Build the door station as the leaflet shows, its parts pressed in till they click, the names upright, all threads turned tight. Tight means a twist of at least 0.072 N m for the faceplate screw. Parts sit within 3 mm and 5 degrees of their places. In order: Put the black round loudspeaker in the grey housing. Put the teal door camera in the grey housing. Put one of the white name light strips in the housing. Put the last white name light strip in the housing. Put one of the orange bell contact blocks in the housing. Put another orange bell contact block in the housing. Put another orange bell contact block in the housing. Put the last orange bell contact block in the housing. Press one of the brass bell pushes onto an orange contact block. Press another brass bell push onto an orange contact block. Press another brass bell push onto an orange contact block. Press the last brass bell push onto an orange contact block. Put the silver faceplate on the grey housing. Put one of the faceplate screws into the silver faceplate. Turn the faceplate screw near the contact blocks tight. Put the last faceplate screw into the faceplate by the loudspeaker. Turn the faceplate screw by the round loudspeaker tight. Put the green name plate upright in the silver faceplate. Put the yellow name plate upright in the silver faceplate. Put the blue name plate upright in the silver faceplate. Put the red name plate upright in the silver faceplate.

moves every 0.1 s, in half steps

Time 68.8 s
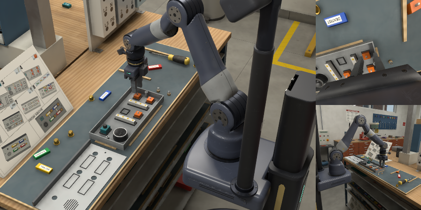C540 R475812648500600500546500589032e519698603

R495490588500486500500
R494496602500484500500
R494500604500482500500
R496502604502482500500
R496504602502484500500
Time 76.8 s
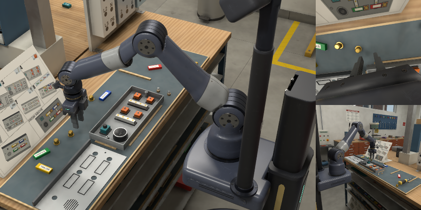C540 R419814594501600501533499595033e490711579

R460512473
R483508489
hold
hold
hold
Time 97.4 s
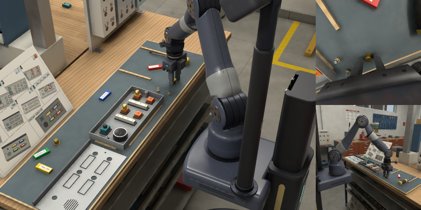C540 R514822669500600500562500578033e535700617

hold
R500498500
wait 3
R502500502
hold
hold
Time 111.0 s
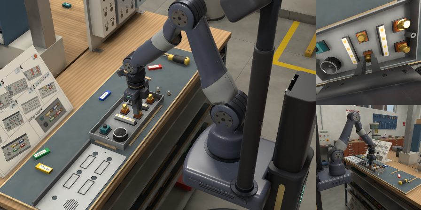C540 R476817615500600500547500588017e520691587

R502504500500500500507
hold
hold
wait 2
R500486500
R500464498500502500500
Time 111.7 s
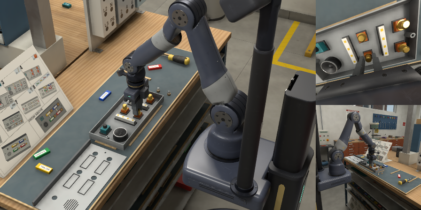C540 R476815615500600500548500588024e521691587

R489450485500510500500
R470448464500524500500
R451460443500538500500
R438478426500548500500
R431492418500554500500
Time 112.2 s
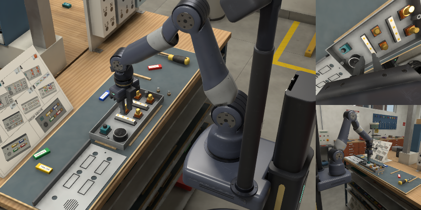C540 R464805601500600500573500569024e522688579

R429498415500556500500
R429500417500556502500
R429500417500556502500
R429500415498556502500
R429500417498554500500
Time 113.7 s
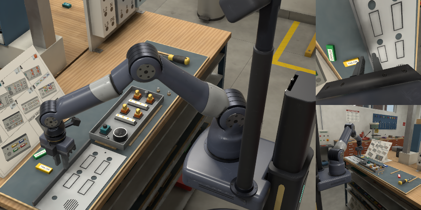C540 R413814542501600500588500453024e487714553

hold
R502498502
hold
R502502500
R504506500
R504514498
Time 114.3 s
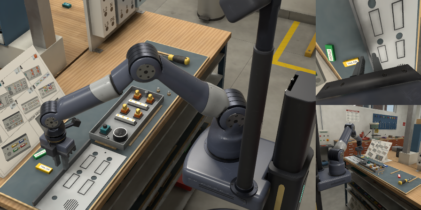C540 R413815542500600500588500452024e487715553

R504522500
R502528500
R502528502
R502518500
hold
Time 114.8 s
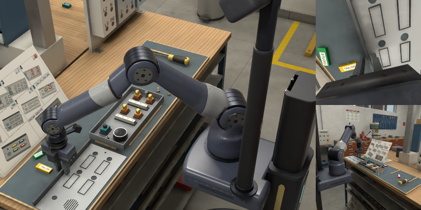C540 R413821542500600500588500452024e485717553

R502500500
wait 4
R504498502
hold
hold
hold
R502496500500500500476
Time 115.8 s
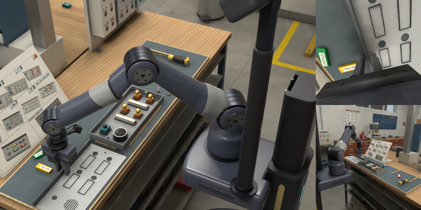C540 R413822542500600500588500452024e485717553

hold
hold
hold
hold
hold
R502488502
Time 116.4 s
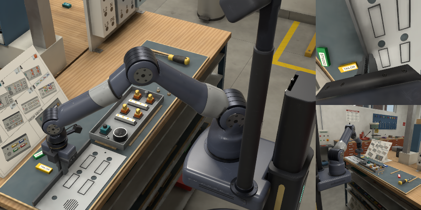C540 R414821542500600500588500453008e485717553

R504470504
R511446515
R522430531
R535434554
R546454573
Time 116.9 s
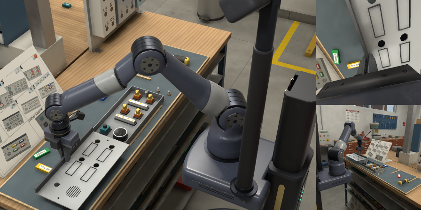C540 R417809549499600500588501453008e492709557

R553476583
R555490586
R555494586
R555496586
R555496586
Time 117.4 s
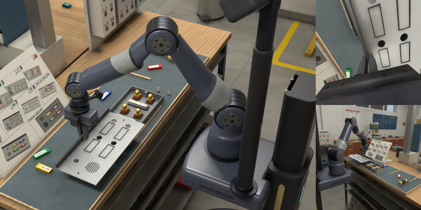C540 R431807572499600500588501453008e501699568

R555496586
R555494586
R555494588
R555496586
R555498586
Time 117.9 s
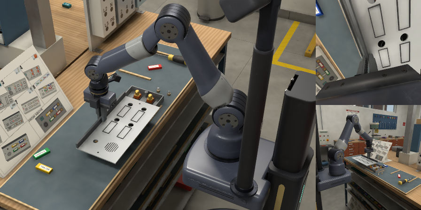C540 R446807596499600500588501453008e510695578

R553500583
R553502583
R544504569
R533506548
R520504529
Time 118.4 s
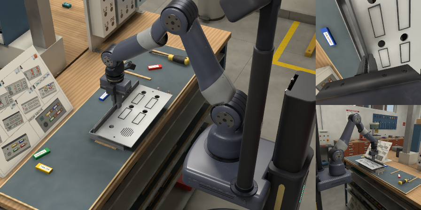C540 R458809616499600500588501453008e514694586

hold
hold
R502496498
hold
hold
R485494509498500498500
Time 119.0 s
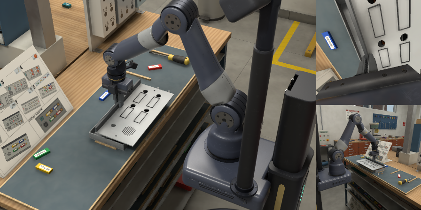C540 R458810617499600501588501453008e514694587

R467494518
R463494520
R469496516498500498500
R483500509
R496504504
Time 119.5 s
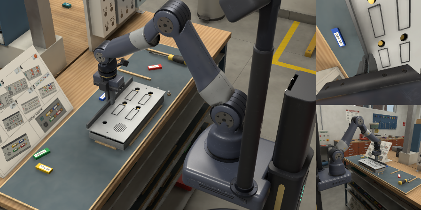C540 R450810622500600500588500453008e509699590

R502506500
R504510498
R504510498
R504508498
hold
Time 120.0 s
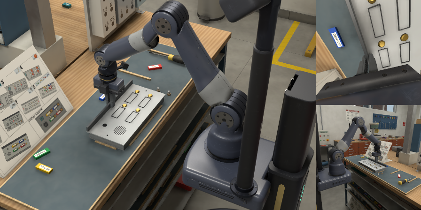C540 R450813622500600500588500452008e507700591

hold
hold
R502500500500500500516
hold
hold
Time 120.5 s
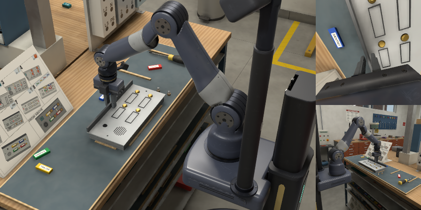C540 R450814622500600500588500453023e507700591

hold
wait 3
R502496500
R502486500
R504470500500498500500
R510460503500484500500
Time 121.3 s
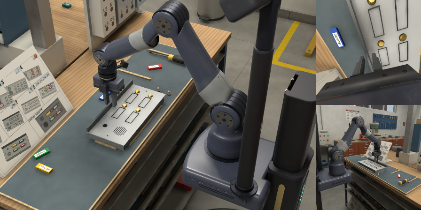C540 R450811622500600500588500453024e508699590

R517460509500462502500
R525470516500444502500
R529484520500430500500
R531494522500424500500
R533498522500422500500
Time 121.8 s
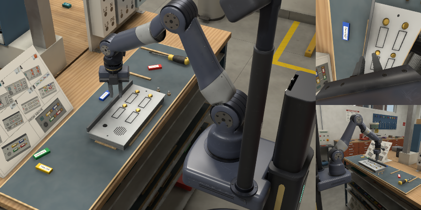C540 R456804626500600500600500505024e514695590

R533498522500424500500
R531498522500424500500
R531500522500424500500
R533500522500422500500
R533498522500422500500
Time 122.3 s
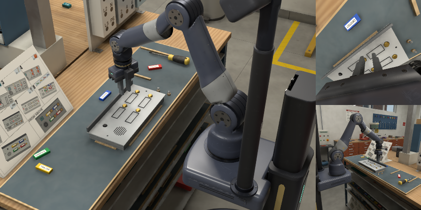C540 R465805632500600500571501570024e519694593

R533498522500422500500
R533500520500424500500
R533500520502422500500
R531498522502424500500
R531498522500424500500
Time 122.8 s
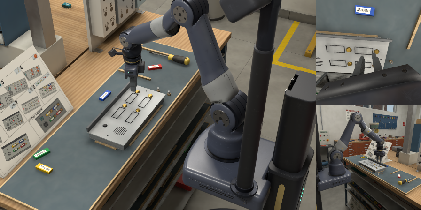C540 R473804638500600500506500600024e523692594

R531500522500422500500
R533500522500422500500
R533500522500422500500
R531502520500424500500
R531504520500424500500
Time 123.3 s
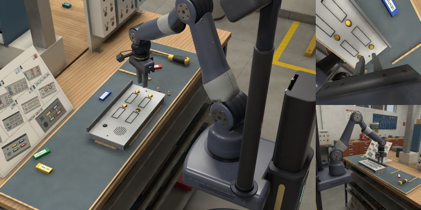C540 R481805644500600499437500578024e526692597

R531504522500424500500
R533504522502422500500
R533506520502422500500
R531508520500424500500
R531512522500424500500
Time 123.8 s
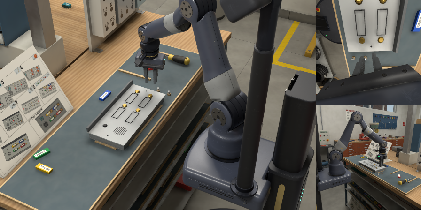C540 R490807650500600500401500516024e529692600

R529516522500436500500
R529522520500456500500
R523528515500476500500
R517532509
R510524503
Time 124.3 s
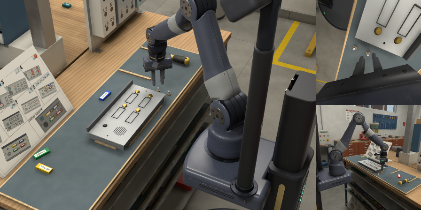C540 R496814655500600500402500480024e530695605

R504510500
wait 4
R500500500
hold
hold
R500498498
hold
hold
R500508500
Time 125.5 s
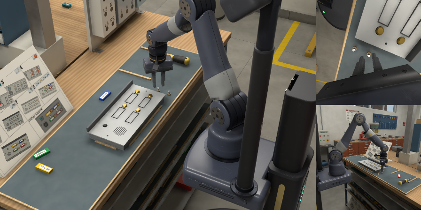C540 R497815655500600500402500480024e529695606

R500516500
R500520500
R500518500
hold
hold
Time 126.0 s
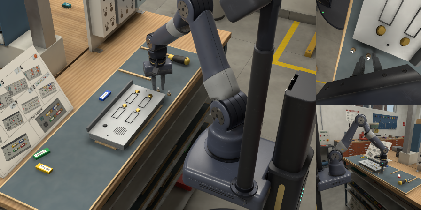C540 R496819655500600500402500480024e528697608

hold
R502500498500500500476
hold
hold
hold
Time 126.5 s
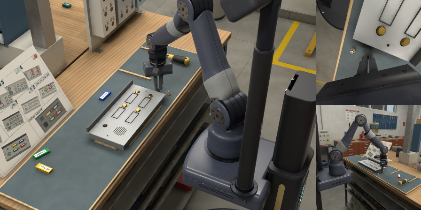C540 R497819655500600500402500480008e528697608

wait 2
R500488500
R500470500
R494454494500496500500
R485442485500488500500
R470450474500478500500
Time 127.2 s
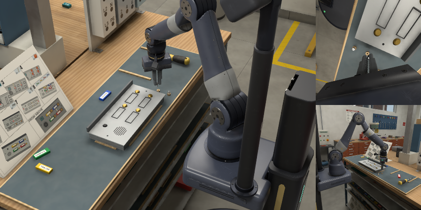C540 R495810654500600500403500476008e530693603

R454474459500468500500
R450496459500468500500
R464512470500478502500
R481516483500488502500
hold
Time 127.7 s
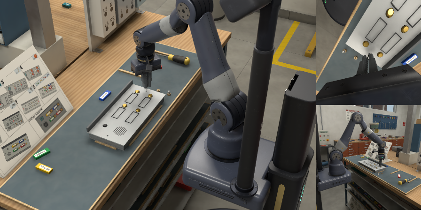C540 R484809645500600500411500455008e526693599

hold
hold
hold
R500504500
R500508500
R500510500
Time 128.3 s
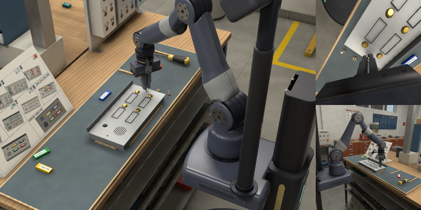C540 R484810645500600500411500455008e526693599

R502510500
R502510500
R502508500
hold
hold
